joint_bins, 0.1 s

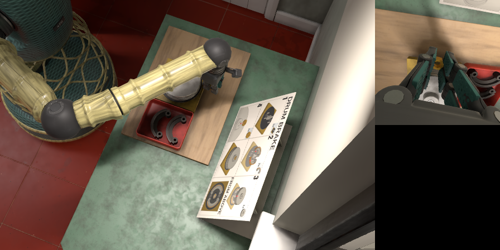R joints 111 18 80 80 -70 -90 -121, 810 58 127, 0 0 -100, 3 -100 0, 15. Torso joints 437. Camera 1115 -612 1766, -17 29 -94, 85 53 1

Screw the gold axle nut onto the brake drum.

129 130 131 132 128 126 105 0 128
